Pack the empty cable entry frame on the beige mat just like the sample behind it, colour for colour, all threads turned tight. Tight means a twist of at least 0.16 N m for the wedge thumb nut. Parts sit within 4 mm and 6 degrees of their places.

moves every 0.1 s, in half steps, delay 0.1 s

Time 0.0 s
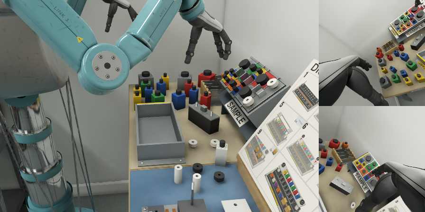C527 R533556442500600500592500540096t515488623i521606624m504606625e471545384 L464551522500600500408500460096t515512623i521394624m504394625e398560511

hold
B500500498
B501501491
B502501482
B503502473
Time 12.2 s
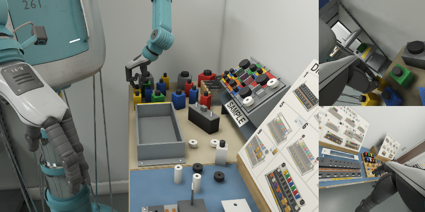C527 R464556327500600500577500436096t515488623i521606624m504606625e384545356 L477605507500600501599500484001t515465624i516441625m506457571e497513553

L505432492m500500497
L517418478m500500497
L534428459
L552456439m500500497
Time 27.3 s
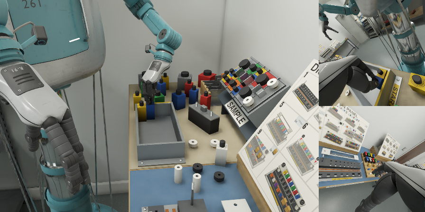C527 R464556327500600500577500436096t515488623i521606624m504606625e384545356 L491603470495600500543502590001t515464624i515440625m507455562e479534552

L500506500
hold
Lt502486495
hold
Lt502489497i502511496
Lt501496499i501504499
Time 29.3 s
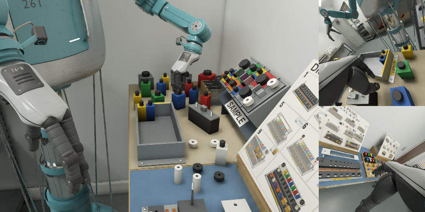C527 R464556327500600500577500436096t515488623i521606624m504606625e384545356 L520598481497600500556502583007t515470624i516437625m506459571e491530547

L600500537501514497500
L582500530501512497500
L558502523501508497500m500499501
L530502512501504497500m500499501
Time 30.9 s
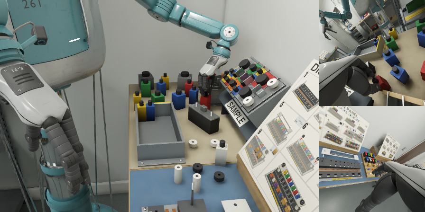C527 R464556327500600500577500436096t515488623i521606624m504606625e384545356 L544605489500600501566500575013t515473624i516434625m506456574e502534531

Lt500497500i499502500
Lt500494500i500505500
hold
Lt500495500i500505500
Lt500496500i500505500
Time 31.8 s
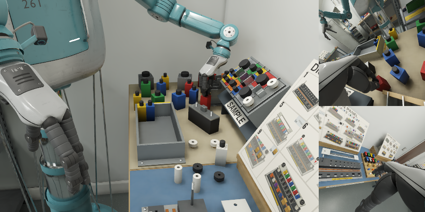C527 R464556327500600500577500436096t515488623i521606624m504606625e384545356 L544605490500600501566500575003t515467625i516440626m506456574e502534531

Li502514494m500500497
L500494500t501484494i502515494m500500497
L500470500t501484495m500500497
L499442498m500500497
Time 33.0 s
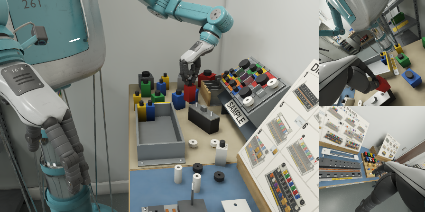C527 R464556327500600500577500436096t515488623i521606624m504606625e384545356 L521586469501600500588499548002t515465624i516441625m507456564e501533533

L399500460501534502500
L395500467501534502500
L394500476499534503500
L397500484498532501500
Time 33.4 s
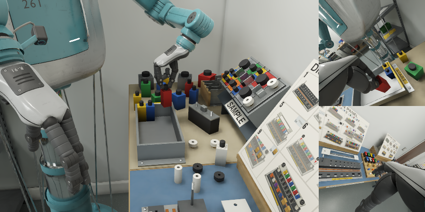C527 R464556327500600500577500436096t515488623i521606624m504606625e384545356 L502587463501600501596499528002t515465624i516441625m507455563e500536530

L414500488500526500500
L436500490501520502500
L466500496
L489500498
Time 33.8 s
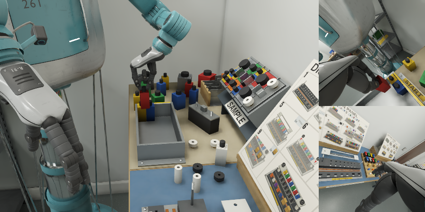C527 R464556327500600500577500436096t515488623i521606624m504606625e384545356 L485587460501600500599499510002t515465624i516441625m507455563e497541527

hold
hold
hold
L500498500500502500500
hold
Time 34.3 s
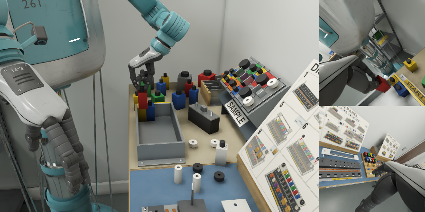C527 R464556327500600500577500436096t515488623i521606624m504606625e384545356 L485587460500600500599500510002t515465624i516441625m507455563e497541527

L500500500
hold
hold
L500506500500502500500
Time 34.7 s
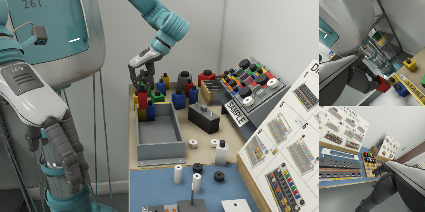C527 R464556327500600500577500436096t515488623i521606624m504606625e384545356 L485587460500600500600500509002t515465624i516441625m507455563e497541527

L501512502501504502500
L501514502
L498514501500502500500
L498514501
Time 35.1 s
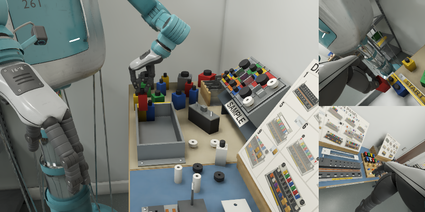C527 R464556327500600500577500436096t515488623i521606624m504606625e384545356 L485589460500600501600500507002t515465624i516441625m507455563e497542527

L498516501
L500524500503500501500
L500532500503500503500
L500540500
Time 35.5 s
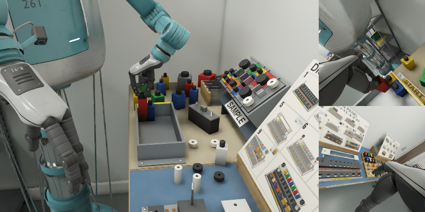C527 R464556327500600500577500436096t515488623i521606624m504606625e384545356 L485594461499600502600501507002t515465624i516441625m507455563e496543526

L499542503501500504500
L497538503
L496532501503500501500
L498522501
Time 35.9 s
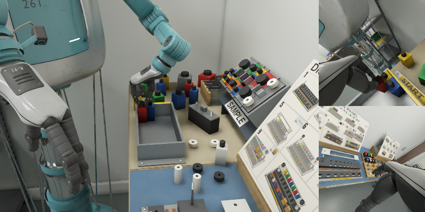C527 R464556327500600500577500436096t515488623i521606624m504606625e384545356 L485602461497600503600503507002t515465624i516441625m507455563e494545525

L500512500
L500506500
hold
hold
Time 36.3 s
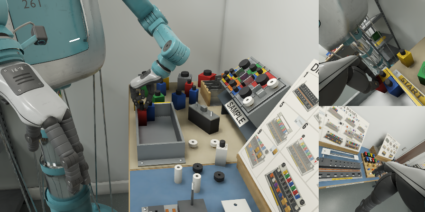C527 R464556327500600500577500436096t515488623i521606624m504606625e384545356 L484604461497600504600503507002t515465624i516441625m507455563e493545524

Lt502488496i502512496
Lt501496499i501504499
Lt500501500i500499500
Lt500501500i500499500
Lt500502500i500499500
Lt500502500i500499500
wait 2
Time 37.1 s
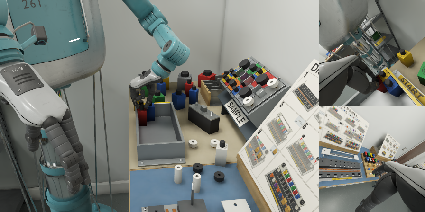C527 R464556327500600500577500436096t515488623i521606624m504606625e384545356 L484604461497600504600503507006t515467624i516438626m507455563e493545524

L500496500
L498476507498504501500
L496456519498508501500
L491464542497520499500t500501500m500500502
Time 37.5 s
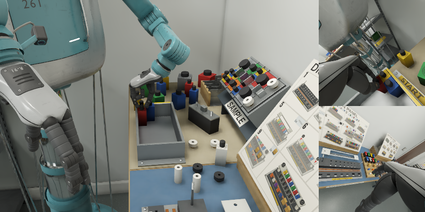C527 R464556327500600500577500436096t515488623i521606624m504606625e384545356 L484602462497600503600503506007t515468624i516438626m507455563e494545525

L486486563497532499500m500499504
L482498576497538499500i499499500m500501504
L483500577497538499500m500501507
L483500579497538499500
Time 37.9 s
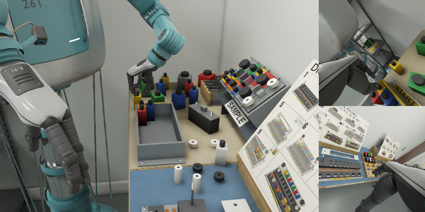C527 R464556327500600500577500436096t515488623i521606624m504606625e384545356 L482598473499600501599501486008t515469624i516437626m507455566e495539533

L484502575497538499500m499499504
L485500561500530500500m499500502
L489500545500522500500m500500502
L495500526500512500500
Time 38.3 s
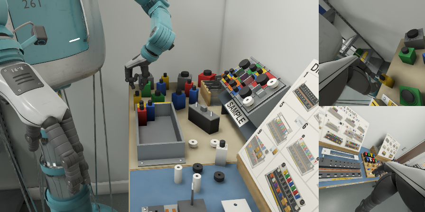C527 R464556327500600500577500436096t515488623i521606624m504606625e384545356 L478598489500600500592500460008t515469624i515437626m506456572e495530543

Lm500500502
hold
hold
hold
L502516499500502500500t500504500i500497500
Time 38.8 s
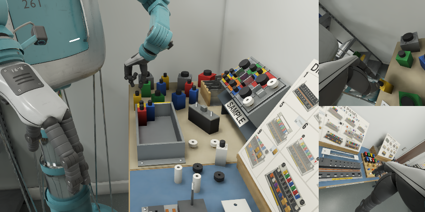C527 R464556327500600500577500436096t515488623i521606624m504606625e384545356 L478598491500600500590500456008t515469624i515437626m506456574e495529544

L503530501
L501534502
L498530501m500501500
L500518500
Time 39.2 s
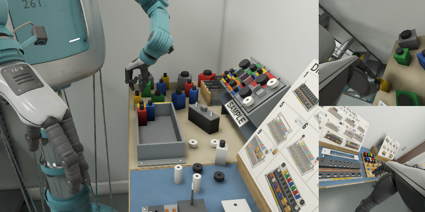C527 R464556327500600500577500436096t515488623i521606624m504606625e384545356 L478603492500600500590500456012t515473624i515434626m506456574e494531543

hold
hold
hold
Lt500495500i500506500
hold
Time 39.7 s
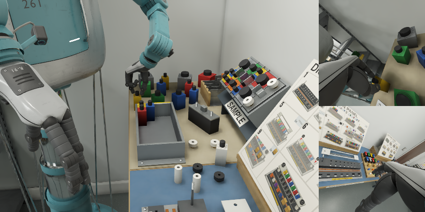C527 R464556327500600500577500436096t515488623i521606624m504606625e384545356 L478605492500600500590500456011t515472624i515435626m506457574e494532542

Li500506500
Lt500496500i501506500
Lt500497500i501506500
Lt500501500i500502499
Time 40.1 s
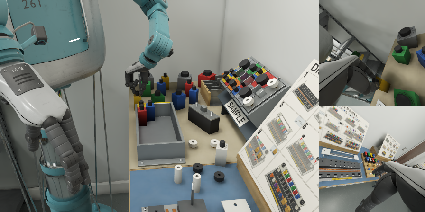C527 R464556327500600500577500436096t515488623i521606624m504606625e384545356 L478605492500600500590500456004t515468624i516441626m506457574e494532542

Lt501495498i501507497m500500499
Lt501488496i502512495m500500497
Lt502483495i503515495
Lm500500497
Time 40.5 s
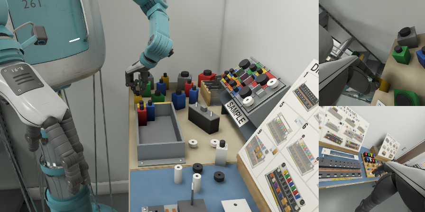C527 R464556327500600500577500436096t515488623i521606624m504606625e384545356 L478605492500600500590500456003t515468624i516443625m506457573e494532542

L499484498i502514495m500500497
L501454497t501486495m500500497
L506424489i502515494m500500497
L510404477
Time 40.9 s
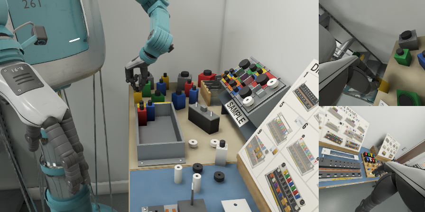C527 R464556327500600500577500436096t515488623i521606624m504606625e384545356 L478599491500600500590500456002t515467624i516442626m506456569e495531543

L514414471502492499500m500500497
L513446473502480499500e509496495
L509472479501468502500t502485495m500500497
L506486483501462502500
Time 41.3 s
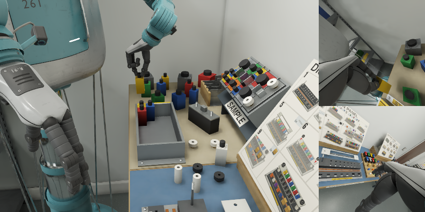C527 R464556327500600500577500436096t515488623i521606624m504606625e384545356 L481583485500600500595500468002t515467624i517443625m506456566e499527543

L507490484500460500500m500499498
L509492484500460500500
L508492482498460501500
L508494482500462500500
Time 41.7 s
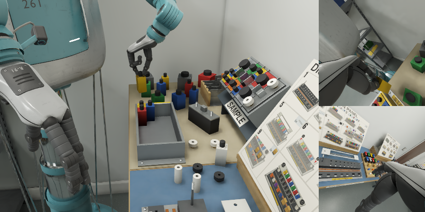C527 R464556327500600500577500436096t515488623i521606624m504606625e384545356 L483581482500600500600500496003t515467624i517443625m506455564e499523546

L508494482500462500500
L510496481500460500500t503485495m500500499
L510498481500460500500
L511498479500462500500
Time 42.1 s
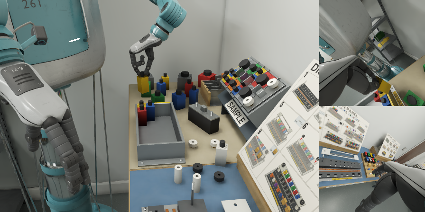C527 R464556327500600500577500436096t515488623i521606624m504606625e384545356 L485580478500600501597500525003t515467624i517443625m506455563e498520548

L510500477499462498500
L511500474499460498500
L511500474498460501500
L511500474498460501500
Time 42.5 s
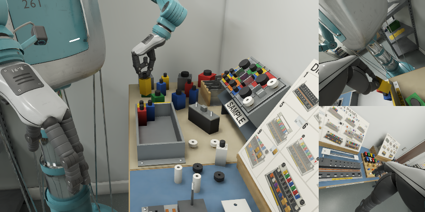C527 R464556327500600500577500436096t515488623i521606624m504606625e384545356 L487580473500600501588500548003t515467624i517443625m506455563e497519550

L511500474500462500500
L511500474500462500500
L511500474500460500500
L512500476499460498500
